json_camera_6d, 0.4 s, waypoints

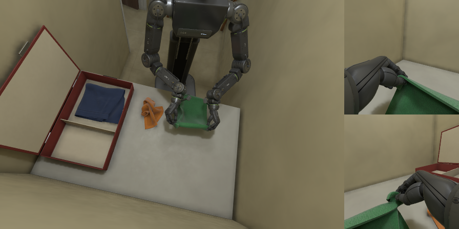R 10 48 1008, 19 94 30, -80 32 -51, 1, tips 12 32 105, 19 44 106, 4 46 107, -10 38 102, -23 40 92. L 209 81 1018, -53 78 34, -64 -63 45, 0, tips 10 -36 105, 19 -44 106, 2 -44 106, -10 -38 102, -23 -40 92. Base. Camera 1097, 10 -35 -93
{"right": {"position": [0.010, 0.048, 1.008], "rotation": [0.572, 0.145, -0.807, -0.798, 0.323, -0.508], "gripper": 0.001, "thumb": [0.012, 0.032, 0.105], "index": [0.019, 0.044, 0.106], "middle": [0.004, 0.046, 0.107], "ring": [-0.010, 0.038, 0.102], "little": [-0.023, 0.040, 0.092]}, "left": {"position": [0.209, 0.081, 1.018], "rotation": [-0.566, -0.021, -0.824, -0.635, -0.627, 0.451], "gripper": 0.000, "thumb": [0.010, -0.036, 0.105], "index": [0.019, -0.044, 0.106], "middle": [0.002, -0.044, 0.106], "ring": [-0.010, -0.038, 0.102], "little": [-0.023, -0.040, 0.092]}, "base": [0.000, 0.000, 0.000]}

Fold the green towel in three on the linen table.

{"right": {"position": [0.010, 0.047, 1.008], "rotation": [0.572, 0.145, -0.807, -0.798, 0.323, -0.508], "gripper": 0.000, "thumb": [0.018, 0.068, 0.083], "index": [0.014, 0.020, 0.094], "middle": [0.004, 0.033, 0.100], "ring": [-0.010, 0.038, 0.102], "little": [-0.023, 0.039, 0.092]}, "left": {"position": [0.210, 0.080, 1.017], "rotation": [-0.566, -0.020, -0.824, -0.635, -0.627, 0.451], "gripper": 0.000, "thumb": [0.018, -0.074, 0.082], "index": [0.015, -0.022, 0.095], "middle": [0.004, -0.032, 0.099], "ring": [-0.010, -0.038, 0.102], "little": [-0.023, -0.041, 0.092]}, "base": [0.004, -0.001, 0.000]}
